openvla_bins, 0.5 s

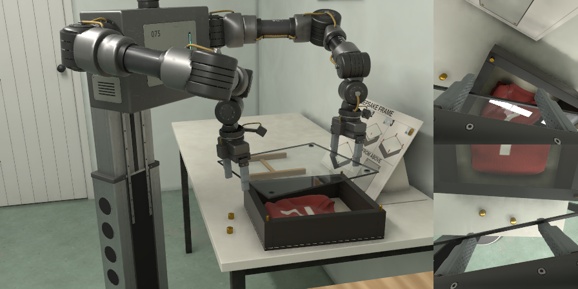R 56 100 1320, 10 94 32, 41 26 -88, 96. L 401 40 1461, -4 96 26, 41 26 -88, 96. Base. Camera 639, -4 -95 -29

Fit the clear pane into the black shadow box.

135 132 133 129 152 136 223 147 142 99 129 152 135 223 128 128 128
